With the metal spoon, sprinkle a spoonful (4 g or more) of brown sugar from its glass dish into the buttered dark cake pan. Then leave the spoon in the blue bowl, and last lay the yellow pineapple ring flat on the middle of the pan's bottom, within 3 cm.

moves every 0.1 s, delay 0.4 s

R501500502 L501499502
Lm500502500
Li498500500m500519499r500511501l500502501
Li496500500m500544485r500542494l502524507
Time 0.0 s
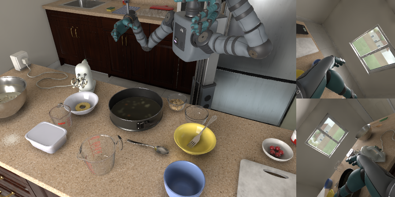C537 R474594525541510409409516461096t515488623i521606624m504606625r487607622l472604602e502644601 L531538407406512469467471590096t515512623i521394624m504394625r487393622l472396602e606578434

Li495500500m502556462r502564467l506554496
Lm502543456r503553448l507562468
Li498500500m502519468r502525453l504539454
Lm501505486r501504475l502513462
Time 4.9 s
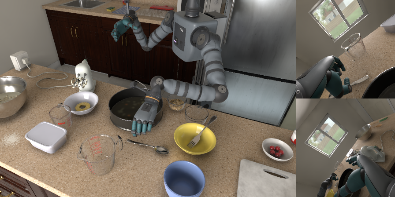C537 R474594525541510409409516461096t515488623i521606624m504606625r487607622l472604602e503644601 L494655399487596475538528588011t517472607i518434607m506457575r490460566l479461560e577627432

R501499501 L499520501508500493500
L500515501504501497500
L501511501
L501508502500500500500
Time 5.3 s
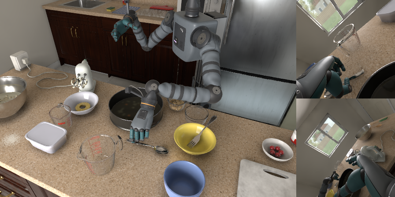C537 R474594525541510409409516461096t515488623i521606624m504606625r487607622l472604602e503644601 L493664400499599489540510591011t517472607i518434607m506457575r490460566l479461560e571629433

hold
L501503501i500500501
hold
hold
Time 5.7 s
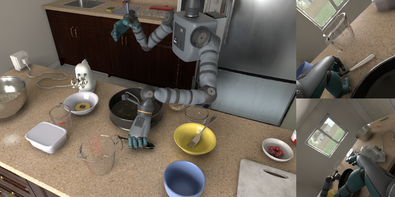C537 R474594525541510409409516461096t515488623i521606624m504606625r487607622l472604602e502644601 L493671400506600498541500591011t517472607i518434607m506457575r490460566l479461560e567631435

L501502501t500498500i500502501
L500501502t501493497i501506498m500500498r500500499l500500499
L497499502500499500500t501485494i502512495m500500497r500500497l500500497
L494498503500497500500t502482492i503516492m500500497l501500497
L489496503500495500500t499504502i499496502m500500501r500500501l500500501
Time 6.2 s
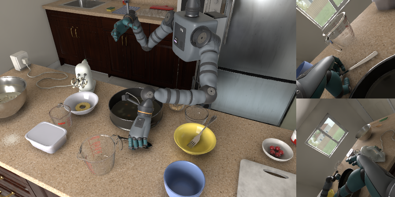C537 R474594525541510409409516461096t515488623i521606624m504606625r487607622l472604602e502644601 L492672400506600497541500591011t517472606i518435607m506457575r490460566l479461560e567631435

L485497504500495500500i498490505l500500502
L484498503500494500500t499511504i498490505
L487499502499495500500t500505502
L494499502
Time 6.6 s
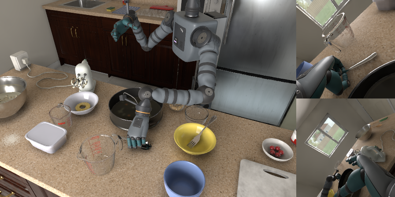C537 R474594525541510409409516461096t515488623i521606624m504606625r487607622l472604602e502644601 L490672401506600498538500592000t518459602i520446602m506457571r490460564l479461557e565631435

hold
hold
hold
L500500500500499500500
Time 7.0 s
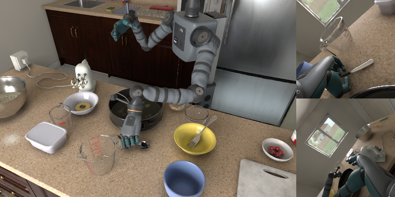C537 R474594525541510409409516461096t515488623i521606624m504606625r487607622l472604602e502644601 L483671401506600498531500595008t517470606i518436608m506457574r490460566l479461559e556632438

L498500500
L493499502500497500500
L488499502500496500500
L486500503500497500500
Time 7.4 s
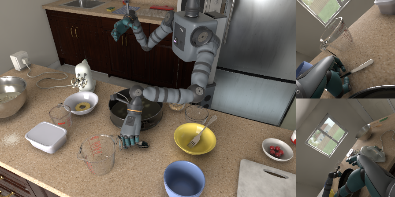C537 R474594525541510409409516461096t515488623i521606624m504606625r487607622l472604602e503644601 L484671401506600498531500595008t518470606i518436608m506457574r490460566l479461559e555632438

L487500503499498500500
L491500503
L494501504500501500500
L497501504
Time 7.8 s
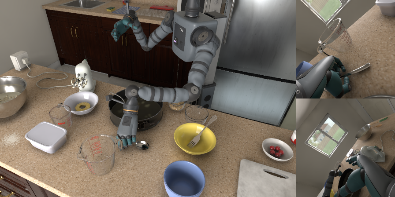C537 R474594525541510409409516461096t515488623i521606624m504606625r487607622l472604602e503644601 L479671402507600498527500596008t518470606i518436608m506457574r490460566l479461559e551631440

L499501503500501500500
Li500500501
hold
hold
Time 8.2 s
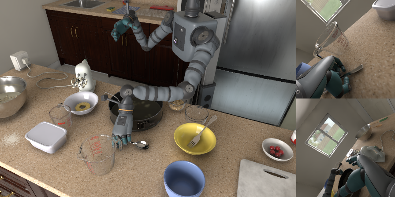C537 R474594525541510409409516461096t515488623i521606624m504606625r487607622l472604602e503644601 L475672403507600498526500596008t518470606i518436607m506457574r490460566l479461559e545630442

L500500502t500503500i500497501
L499499502
L497498503500502500500t500502500i499497501
L495498503500504500500i499497501
L494499504500504500500
L495500504500504500500i500500499
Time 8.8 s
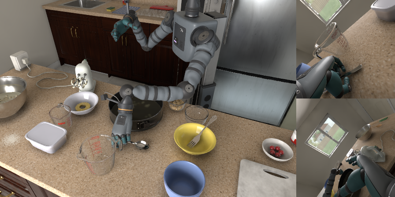C537 R474594525541510409409516461096t515488623i521606624m504606625r487607622l472604602e503644601 L475671403507600498527500596010t518471606i518436608m506457574r490460566l479461559e545630442

L498502503
L500502502500501501500i500502499
L501502501i500501500
hold
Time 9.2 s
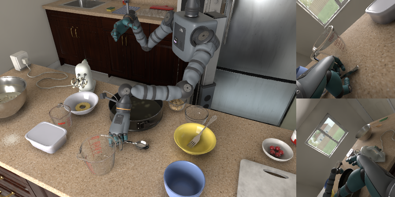C537 R474594525541510409409516461096t515488623i521606624m504606625r487607622l472604602e503644601 L472671404507600498532500595013t518472606i517432608m506457574r490460566l479461559e544630443

Li500501501
hold
hold
L502500501
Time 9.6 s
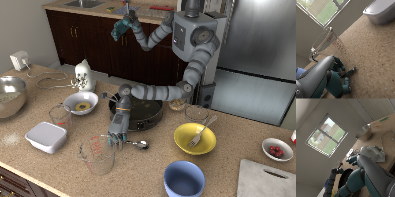C537 R474594525541510409409516461096t515488623i521606624m504606625r487607622l472604602e503644601 L471672405506600497534501594012t517472606i517434607m506457574r490460566l479461559e544630443

Lt500497500i500502501
Lt500495500i501505500
hold
Li501505500
L501500501t500498500i500504501
Li500504501
Lt500498500i500505500
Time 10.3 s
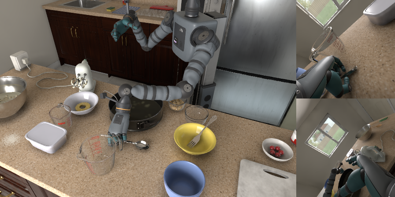C537 R474594525541510409409516461096t515488623i521606624m504606625r487607622l472604602e503644601 L471671405506600497534500594007t518469606i518437607m506457574r490460566l479461559e544630443

Lt500497500i500505500
Lt500497500i501505500
Lt501497498i501504498
Lt502488492i503511492m500500498r500500497l500500498
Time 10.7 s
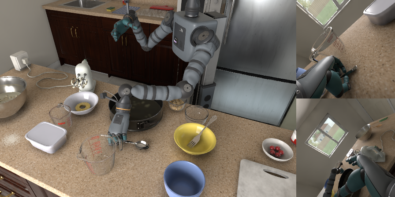C537 R474594525541510409409516461096t515488623i521606624m504606625r487607622l472604602e503644601 L471671405506600497534500594002t518466607i518442608m506457574r490460566l479461559e544630443

Lt503480486i504518486m500500497l501500497
Lt503479486i505519486m500500497r500500497
L501499501t502482490i504518489m500500497r500500497l501499497
L502497501t502488495i504516490m500500497r500500497
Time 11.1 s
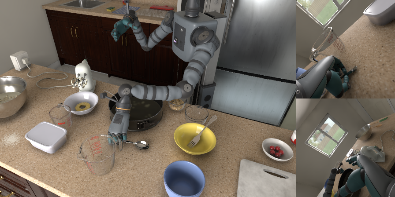C537 R474594525541510409409516461096t515488623i521606624m504606625r487607622l472604602e503644601 L471671405506600497533500594000t518465607i519444608m506457574r490460566l479461559e544630443

L502493501t502491497i503513492m500500497l500500498
L501487501t501494498i502510493m500500497r500499497l500499498
L501478501t501496499i502507495m500499498r500499498
L502473500t500500501i501504497r500499500l500499500
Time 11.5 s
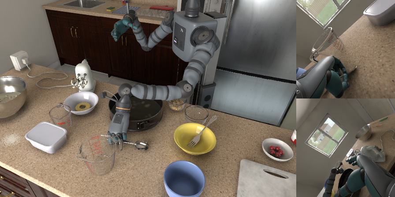C537 R474594526541510409409516461096t515488623i521606624m504606625r487607622l472604602e503644601 L471671405506600497534500594000t518461603i519445607m507457570r490460562l479460556e543630443

L501470500t500502501i499502498m500500501l500500502
L501470501t500501501m500500503r500500502l500501502
L501476501t500498500i499503499r500500502l500501502
L501484501i500503499m500500503r500500502
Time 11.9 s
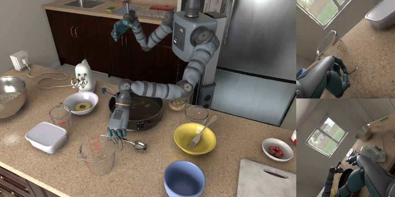C537 R474594525541510409409516461096t515488623i521606624m504606625r487607622l472604602e503644601 L472664405506600497534500594000t518461604i521447607m507456567r490459559l479459553e543629442

L501492501l501500501
hold
hold
hold
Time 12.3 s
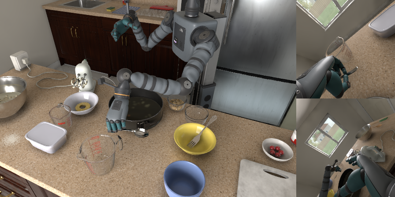C537 R474594525541510409409516461096t515488623i521606624m504606625r487607622l472604602e503644601 L471653405506600498533500594000t518463605i519446608m507456569r490459561l478460556e542624441

hold
hold
L502499502
hold
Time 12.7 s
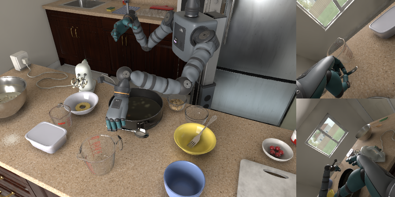C537 R474594525541510409409516461096t515488623i521606624m504606625r487607622l472604602e503644601 L471652405506600498534500594000t517463605i519446608m507456570r490459562l479460556e541624440

hold
hold
L504498502500502500500
L507497504500504501500
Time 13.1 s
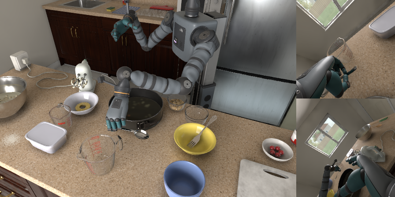C537 R474594525541510409409516461096t515488623i521606624m504606625r487607622l472604602e503644601 L472652405506600498534500594000t517463605i519446608m507456570r490459562l479460556e541624440

L510495507501507502500
L514493509501510503500
L518492511501513503500e527503489
L521491513502515504500e532501488
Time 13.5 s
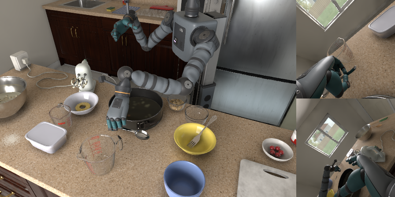C537 R474594525541510409409516461096t515488623i521606624m504606625r487607622l472604602e503644601 L472651405506600497536500593000t517462605i519446608m507456570r490459562l479460556e542624440

L523489515502516505500
L524489516502517505500
L523489516503518505500
L523488515503518505500
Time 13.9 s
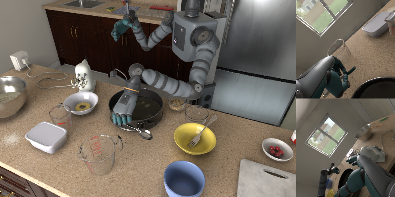C537 R474594525541510409409516461096t515488623i521606624m504606625r487607622l472604602e503644601 L479649409501600498551501586000t517462605i519447608m507456571r490459562l479460556e552626436

L523488515502517505500
L524489515502517505500
L524489516502517505500
L523488516502518505500
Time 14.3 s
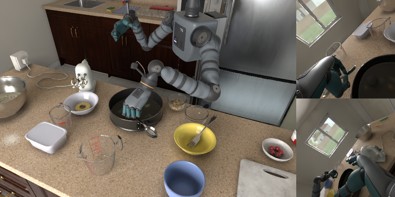C537 R474594525541510409409516461096t515488623i521606624m504606625r487607622l472604602e503644601 L488644416492600502572504570000t517462605i519447608m507456571r490459562l479460556e569626432

L523488516502518505500
L523489515502517505500
L523489515502517505500
L523489515502518505500
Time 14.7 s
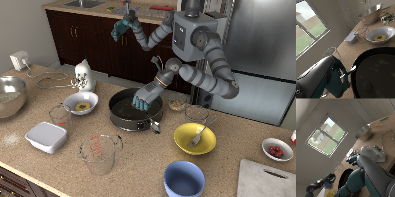C537 R474594525541510409409516461096t515488623i521606624m504606625r487607622l472604602e503644601 L498639423486599507587509548000t517463606i519446608m507456571r490459562l479460556e586621430

L523489515502518504500
L523490515502517504500
L523491515503517503500
L523492516504517501500
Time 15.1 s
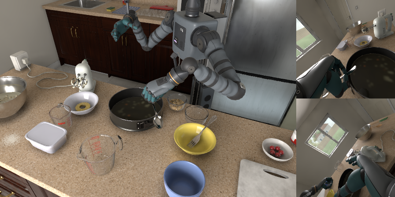C537 R474594525541510409409516461096t515488623i521606624m504606625r487607622l472604602e503644601 L508634430481597515596516524000t518463606i519446608m507456571r490459562l479460556e595626435

L523495516505517499500
L523497516506517497500
L522498516507516495500
L522499516507516494500
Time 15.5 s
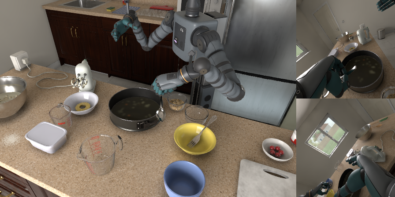C537 R474594525541510409409516461096t515488623i521606624m504606625r487607622l472604602e503644601 L518630436480595523598521498000t518463606i519446608m507456571r490459562l479460556e598631440

L523499516507516494500e505490495
L523499516506517493500e512484494
L523500516506516493500e511483495
L522500517507516494500e510486497
